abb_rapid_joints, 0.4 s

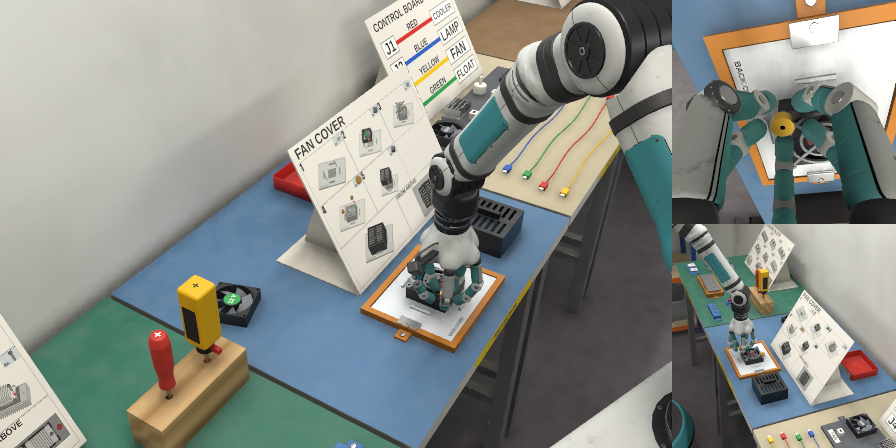R joints 10 41 104 0 35 31, 578 -90 54, 0 0 -100, 75 -66 0, 32, tips 0 -24 146, 23 -8 147, 15 20 146, -14 19 147, -23 -8 147. Torso joints 707. Base. Camera -108 618 922, 66 -46 -59, -58 -82 -1
MoveAbsJ [10.0,40.9,104.2,0.0,34.9,31.1], vmax, fine, tool0;
g_MoveTo 32.4;
Set_thumb [0.0,-24.2,146.5];
Set_index [23.3,-7.7,146.8];
Set_middle [14.7,19.8,146.2];
Set_ring [-13.9,19.3,146.6];
Set_little [-22.9,-7.8,146.6];
Set_torso [707.2];
Set_base [0.0,0.0,0.0];

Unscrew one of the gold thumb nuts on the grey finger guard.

MoveAbsJ [10.0,41.0,104.0,0.0,35.1,79.4], vmax, fine, tool0;
g_MoveTo 32.5;
Set_index [23.2,-7.6,146.8];
Set_middle [14.9,20.1,145.9];
Set_ring [-13.4,19.5,146.0];
Set_little [-22.7,-7.8,146.7];
